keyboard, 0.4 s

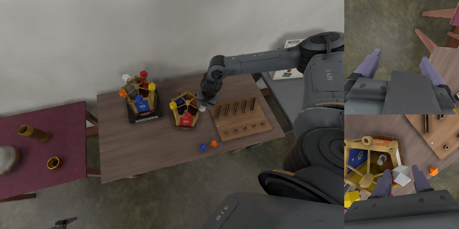R 172 743 377, 0 100 0, 93 0 -38, 48. L -414 761 -203, -1 100 0, -15 0 99, 94. Base. Camera 956, 0 92 40, 100 0 0

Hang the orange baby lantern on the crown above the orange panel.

R> r36
